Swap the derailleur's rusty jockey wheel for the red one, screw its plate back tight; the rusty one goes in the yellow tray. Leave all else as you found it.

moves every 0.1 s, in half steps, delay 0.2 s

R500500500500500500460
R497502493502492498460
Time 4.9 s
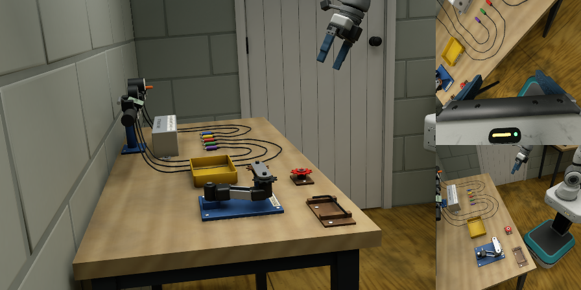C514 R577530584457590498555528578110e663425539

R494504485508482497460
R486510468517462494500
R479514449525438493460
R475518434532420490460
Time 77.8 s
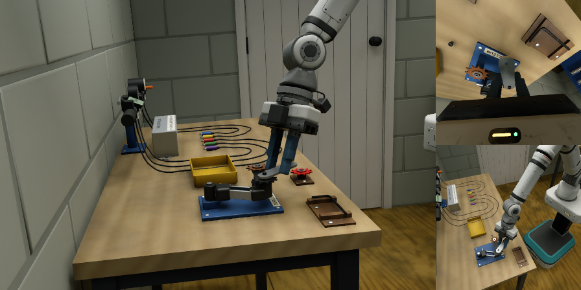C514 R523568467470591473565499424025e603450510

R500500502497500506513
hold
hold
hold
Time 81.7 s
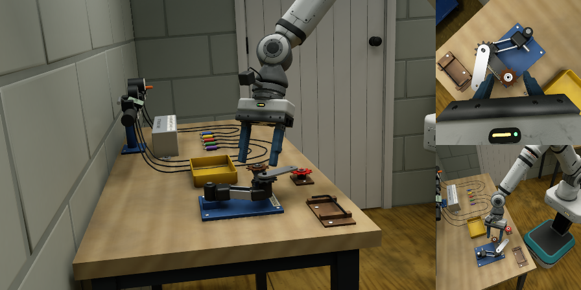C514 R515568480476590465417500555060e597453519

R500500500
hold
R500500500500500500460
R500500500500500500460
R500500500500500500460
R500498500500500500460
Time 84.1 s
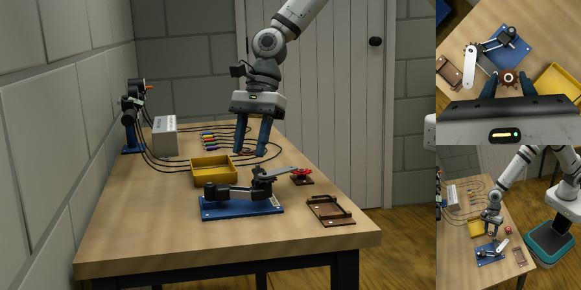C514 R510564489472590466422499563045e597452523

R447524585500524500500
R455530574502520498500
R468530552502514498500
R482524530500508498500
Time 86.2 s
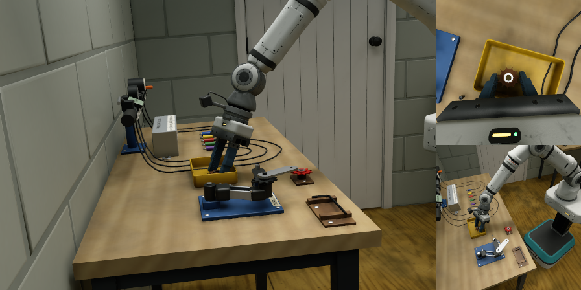C514 R494583516462591481455500589045e584466532

hold
hold
R500492500
R502482500
R504468499500498500500
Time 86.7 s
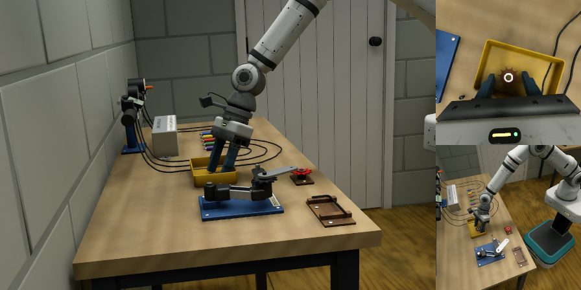C514 R494583516462591481455500589055e584466532

R512460498500496500506
R534460489500488500500
R563468481500480498500
R589478472500472498500
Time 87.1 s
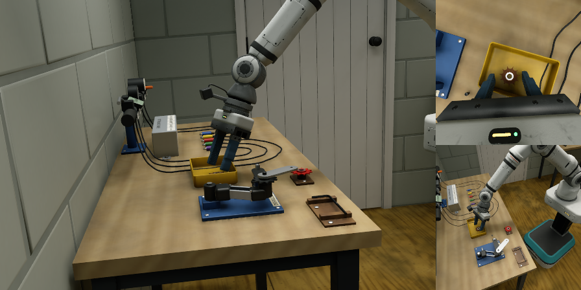C514 R495577516462590480454500589057e587462532

R606490467500466498500
R612498463500464500500
R614502464500464500500
R610504467500466500500
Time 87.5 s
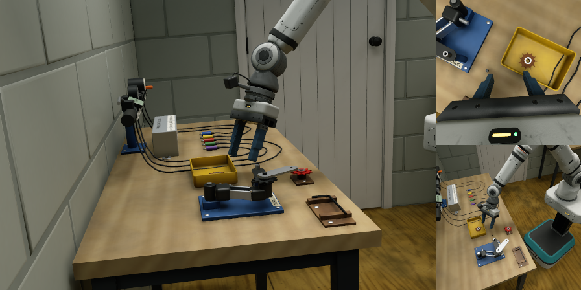C514 R512572510467591473438501578061e596452531

R601508470500470500500
R576510478500476500500
R548508487500484500500
R521504493
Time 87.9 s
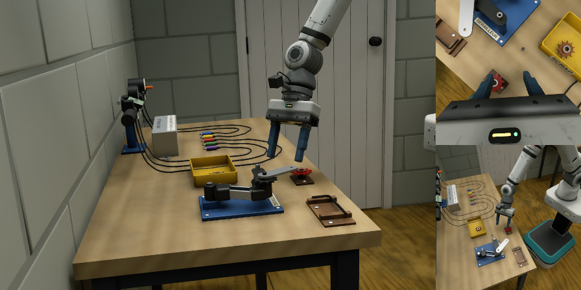C514 R535573503474590466421500561061e605445529

R507502497500498498500
hold
hold
R500508500500502500500
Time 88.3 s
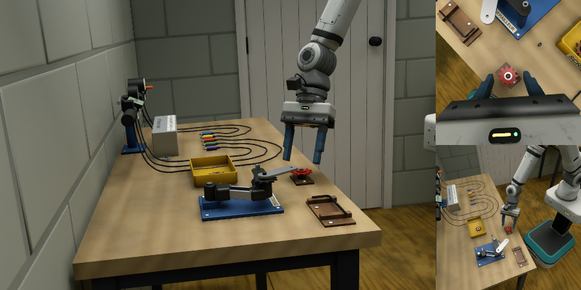C514 R541574501476591465417500555061e606444529

R500516498498504500500
R500524498498506500500
R500528498500506500500
R500522498
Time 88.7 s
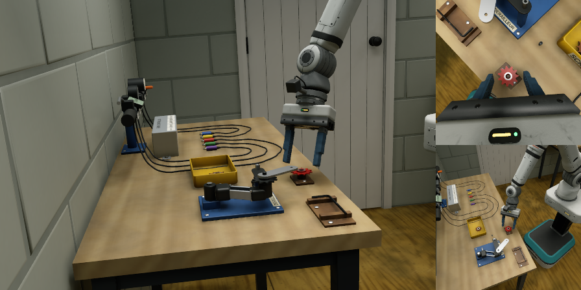C514 R541576501476590465417500556061e605445528

R500514500500502500500
hold
hold
hold
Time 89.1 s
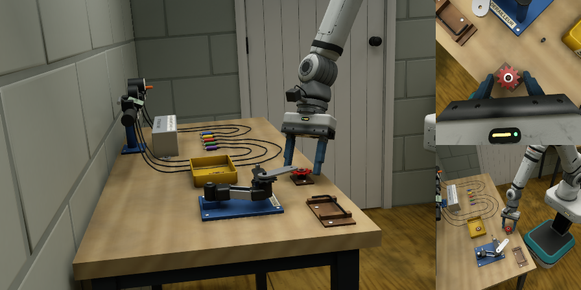C514 R541580500475590465419500559061e602447528

R500500500500500500460
R500500500500500500460
R500500500500500500460
R500498500500500500460
R500498500500500500460
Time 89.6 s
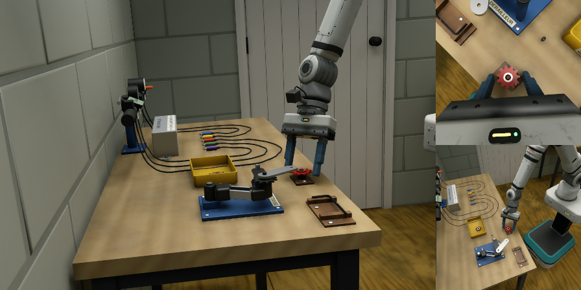C514 R541581500475590465419501559054e602447528

R500500500500500500490
R500500500500500500490
R500500500500500500490
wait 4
R500496500
R498490500
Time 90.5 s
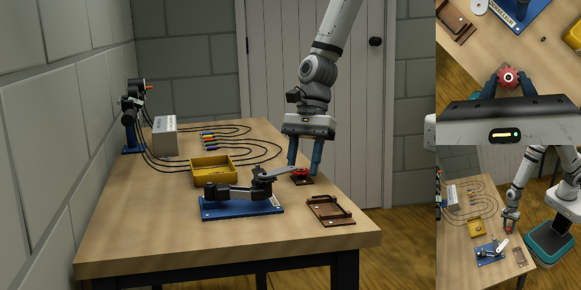C514 R541581500475590465419501559044e602447528

R496478497500500502500
R491466493497498504500
R477450480495496503500
R460442466495494503500
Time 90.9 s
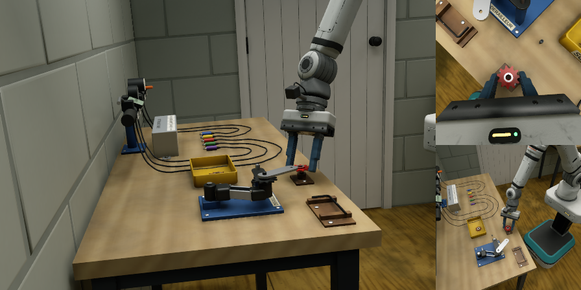C514 R541578500475590465419500559044e603446528

R444446454495492503500
R433454444498490502500
R426470439500488500500
R428484441502490498500
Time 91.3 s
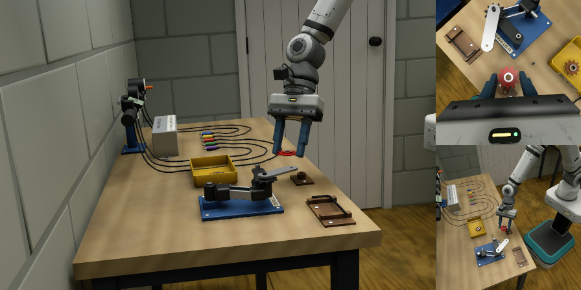C514 R531567492474588461416500555044e606444527

R442500453505494497500
R458512468504496499500
R478514481
R493510493500500500500
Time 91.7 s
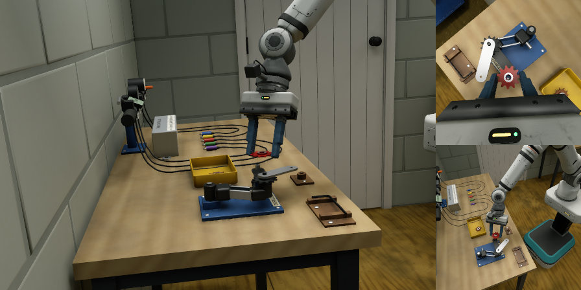C514 R517565482479590462413500549044e599450521

R500504500
R500502502
hold
hold
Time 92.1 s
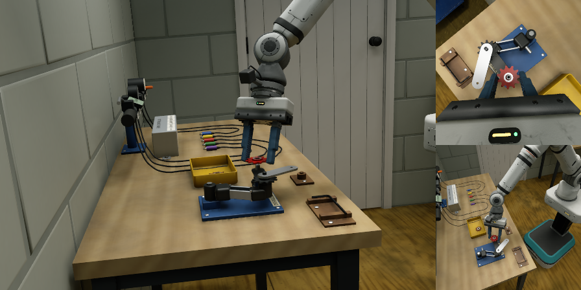C514 R515566480479590462413500549044e597453520

hold
R502502500
R502506500
R502508500
R500510500
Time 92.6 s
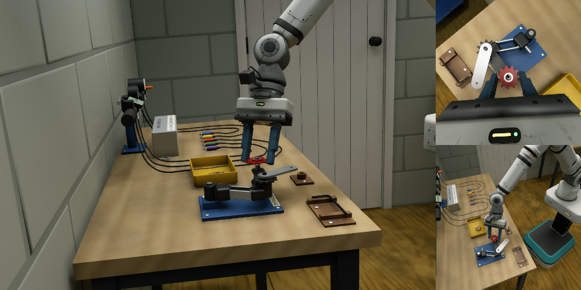C514 R515567480479590462413500549044e596453520

R500510500
R500508500
R500508500
R500508500500500500512
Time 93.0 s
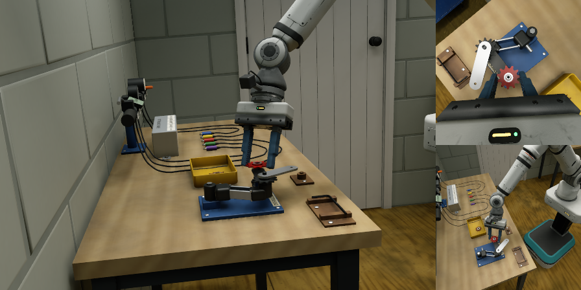C514 R515569480479590462413500549044e595454519

hold
hold
hold
hold
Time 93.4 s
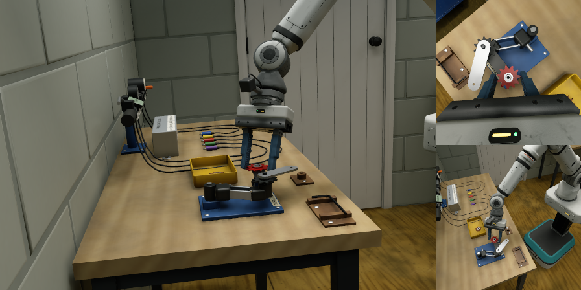C514 R515570480479590462413500549053e595455519

hold
R502492500
R502484500502496502482
R502478498505486507500
R503476494508472513500
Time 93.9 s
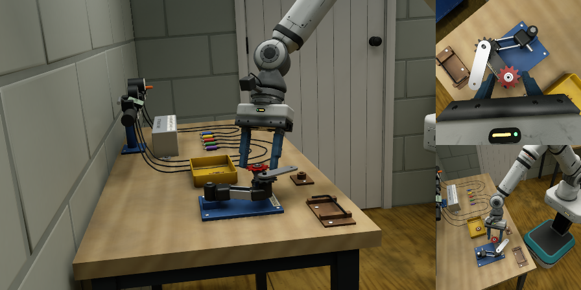C514 R515569480479590462413500549056e595455519

R505480491515450524500
R508488487520434533500
R510494485523424536500
R510494485525420536500
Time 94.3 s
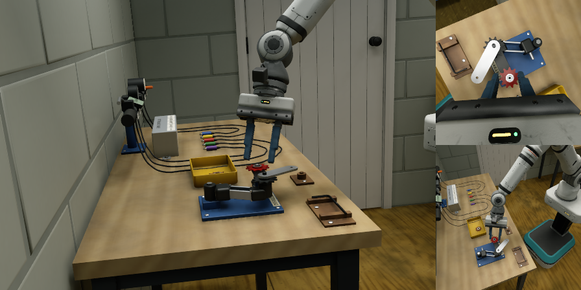C514 R516565479477590464404485523038e598452519

R510496485525418538500
R510498483525418538500
R508498485527420536500
R508498485529420536500
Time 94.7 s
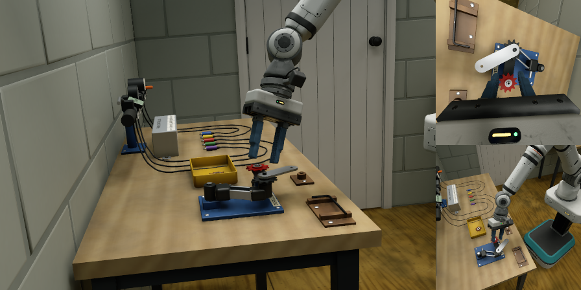C514 R518564476473590466416461463038e601450517

R510498485529418536500
R510498485529418536500
R510498485531420535500
R510500485531420535500
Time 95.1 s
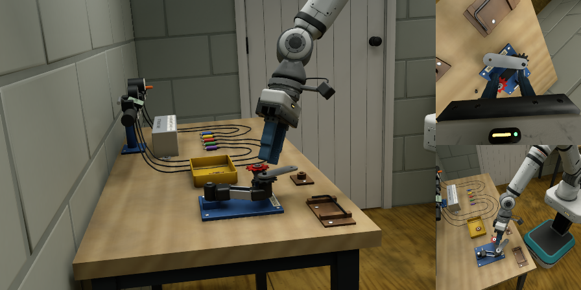C514 R520564472469589467465458417038e603449515

R510500483531420535500
R508500485532422533500
R508504487530428531500
R508508489525440526500
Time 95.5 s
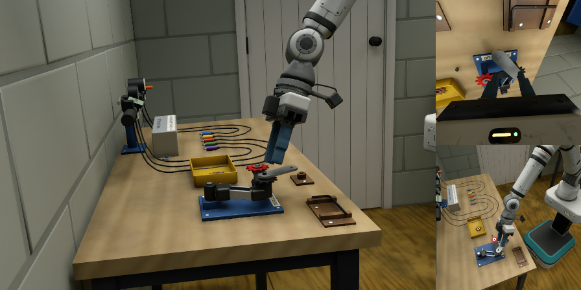C514 R522564469465589469527477406038e605448513

R507516493518460517500
R503518496511478510500
R500518498
R500512500500498500462
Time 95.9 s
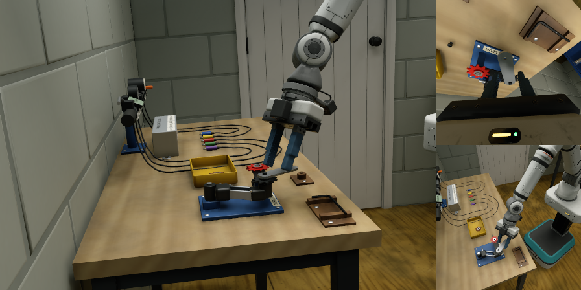C514 R523566467463588470562499422038e605448511

hold
hold
R500500500500500500500
hold
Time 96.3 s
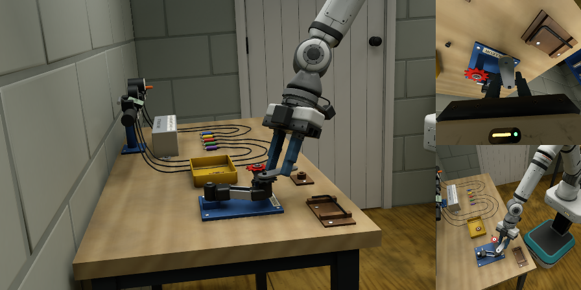C514 R523569467464588469564500423026e604450510

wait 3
R500498500500500498500
R500498500503500496500
R500496498505500493500
R502496500507498491500
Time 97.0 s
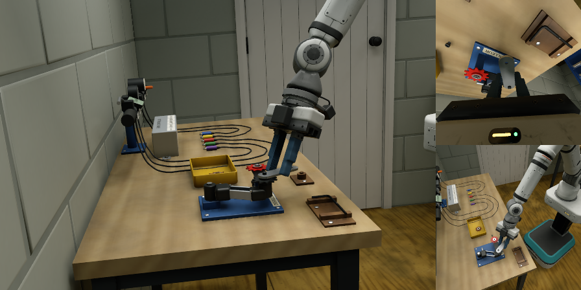C514 R523569467464588470564499423025e604450510

R500496502507492493500
R497498504507486495500
R493498505505474497500
R491500507502462498500
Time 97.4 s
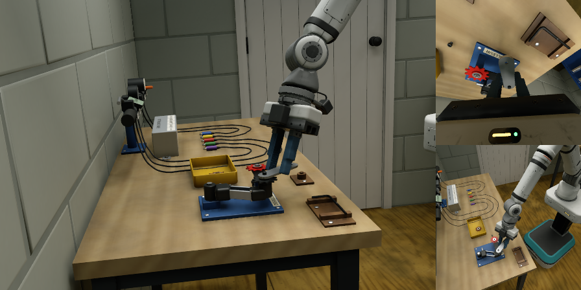C514 R523568467470591473566499425025e603450510

R491500509502456500500
R491500509500456500500
R489500507500456500500
R487500504500456500500
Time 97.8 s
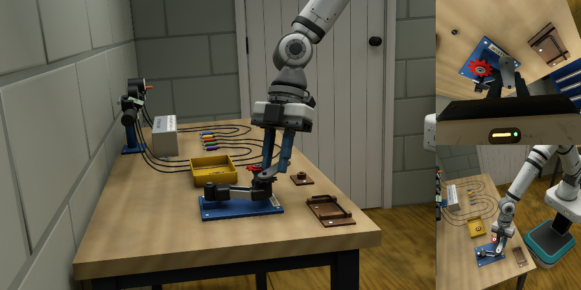C514 R522568468478592469582500443025e600452512

R487500504500456500500
R487500504500456500500
R488500502500456500500
R490500503502456500500
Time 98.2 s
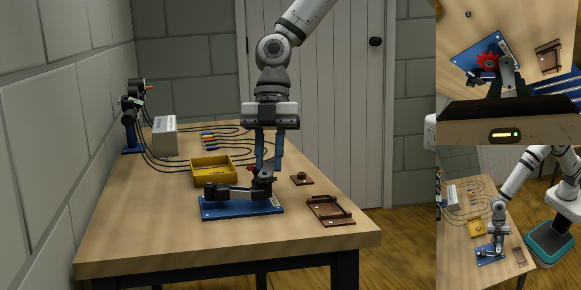C514 R519568470490592463596500472025e595456514

R490500501500464500500
R494500499500476500500
R496500499500488502500
hold
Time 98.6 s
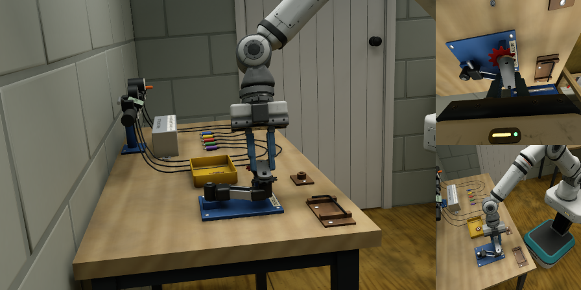C514 R517568470501592462600499503025e590462515

hold
R500502500498500500500
R500502500496498499500
R500502500494500499500
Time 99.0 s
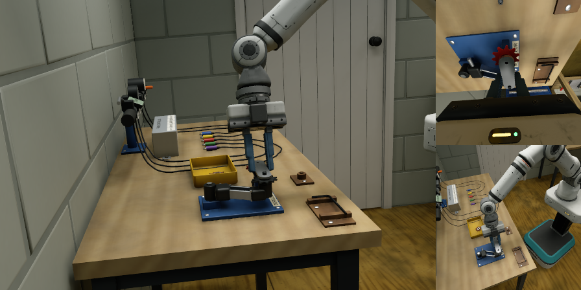C514 R516568470503592461600500508025e589462515

R500502502494500499500
R500502502
R500502500498498500500
R502504500498500500500
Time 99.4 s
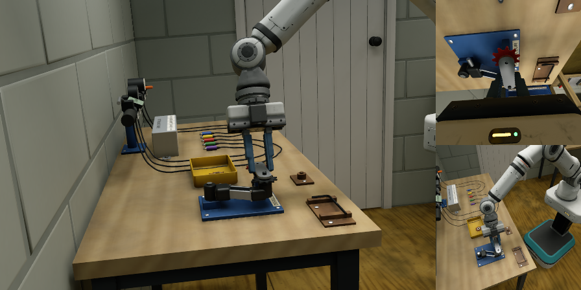C514 R516568470503591458600500509025e589463515

R502504500498502500500
hold
R500504498498500500513
hold
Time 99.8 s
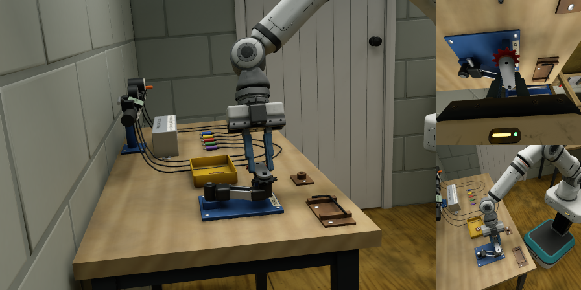C514 R516568470503590457600500508025e589463516

hold
R500500500
R502496500500500500500
hold
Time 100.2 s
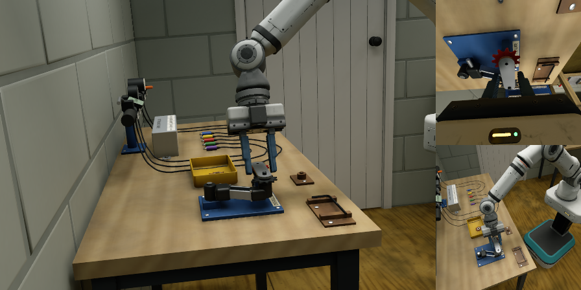C514 R516569470504590457600500509038e588463516

hold
R500500500
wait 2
R500492502
R499484504502496502478
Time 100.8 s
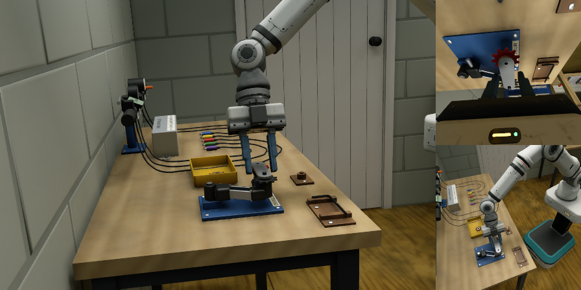C514 R517568470504590457600500509038e589463516

R498472516507486509500
R497468532512472516500
R494476554521454523500
R492494574528440528500
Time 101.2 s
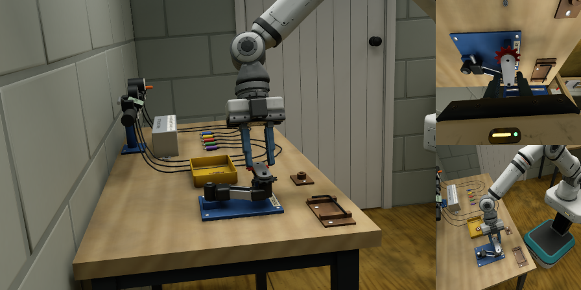C514 R516565472503591460599504516028e590461516

R491518579535430527500
R491536579535428521500
R492560568535430513500
R494572556531436506500
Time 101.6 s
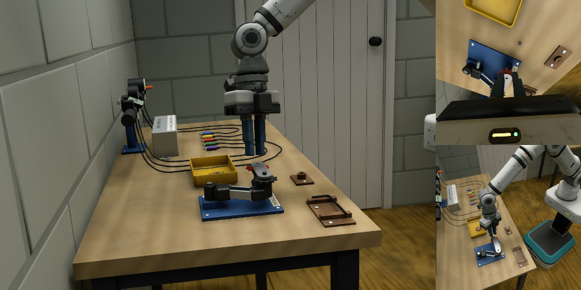C514 R515565487499598480580513559016e592458518

R497562534522454501500
R499542518514472500500
R501522506506486499500
hold
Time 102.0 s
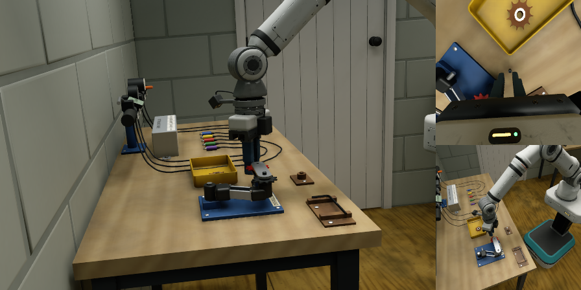C514 R514578497500600498550502587016e588464517

R500500500
hold
hold
hold
R500502500
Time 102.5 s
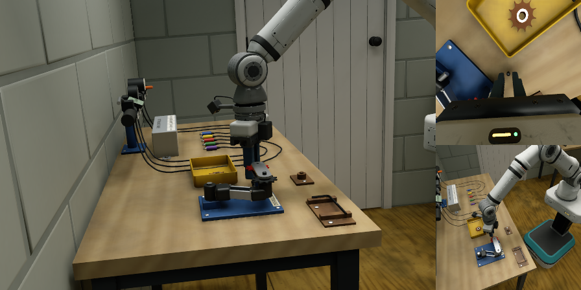C514 R514580498500600500546500589016e586466516

R500506500
R500512500
R500514500
R502512500
R502508500
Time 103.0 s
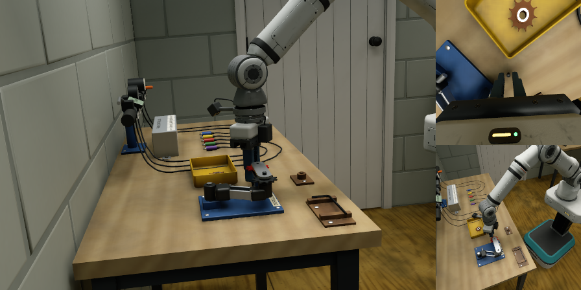C514 R514581498500600500546500589016e586466516

hold
hold
R500500500502500500484
hold
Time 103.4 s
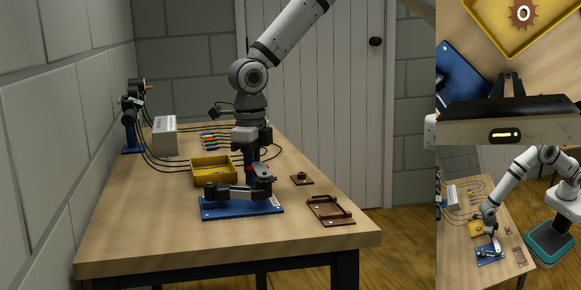C514 R514583498500600500546500589016e585467516

R500500500500500500500
hold
hold
hold
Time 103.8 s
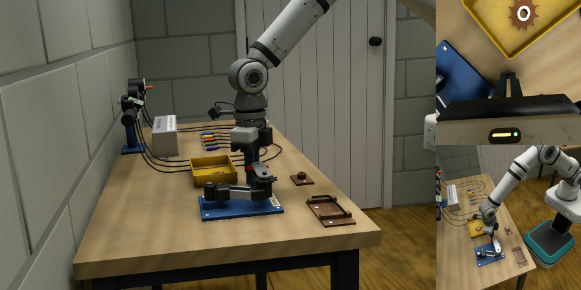C514 R514583498500600501546499589007e585467516

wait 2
R500490500
R500476498500502502500
R502448488499508504500
R503426476497514504500
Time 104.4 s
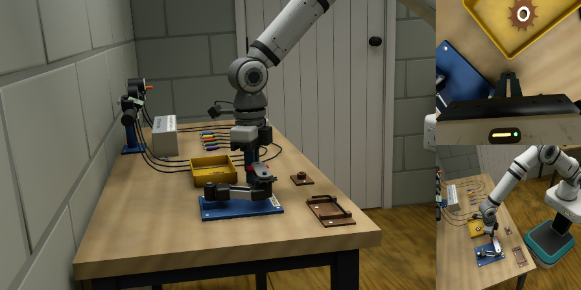C514 R514582498500600500546500589007e585467516

R504416456498522502500
R506422440498526500500
R507450434500524498500
R508480443501520496500
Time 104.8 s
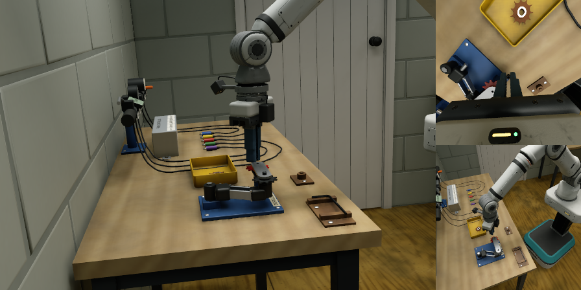C514 R514567491498600499557502582007e591460515

R505502464501512496500
R502510484
R503508496500502500500
hold
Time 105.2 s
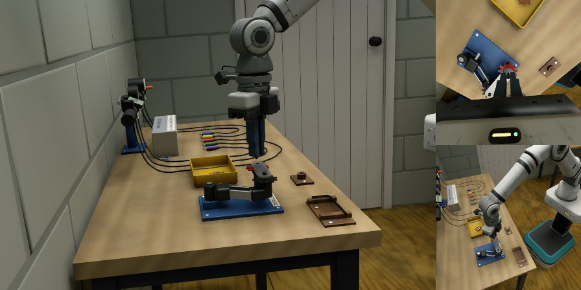C514 R516563481500600500566500575007e593460510

hold
R500502502
R500506502
R500508502
R500506500
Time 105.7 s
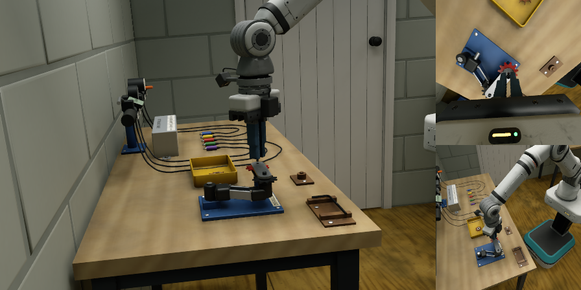C514 R516564481500600500567500574007e593461510

R500504500
R500504500
R500504500
hold
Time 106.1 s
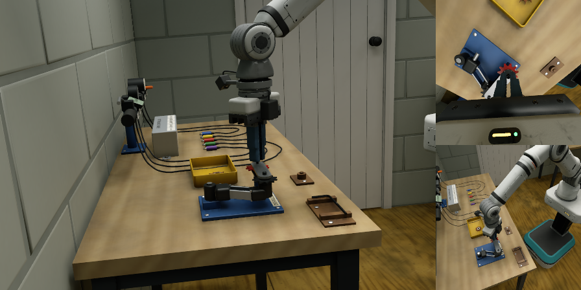C514 R516565481500600500567500574007e592461509

hold
R502500500
hold
hold
R500500500
